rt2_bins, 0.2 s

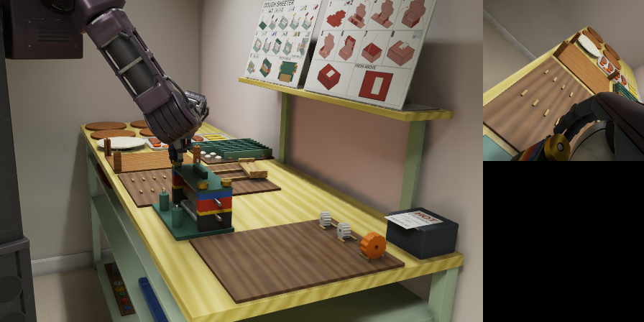R 396 -29 137, 0 0 -100, 34 94 0, 28, tips 13 19 104, 20 59 105, 6 60 105, -9 34 56, -18 33 50. Base. Camera -362 -1057 486, 68 69 -26, 72 -70 3

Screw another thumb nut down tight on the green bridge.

0 128 127 128 128 128 121 189 128 130 128 128 125 128 128 125 128 128 128 128 128 128 128 128 128 128
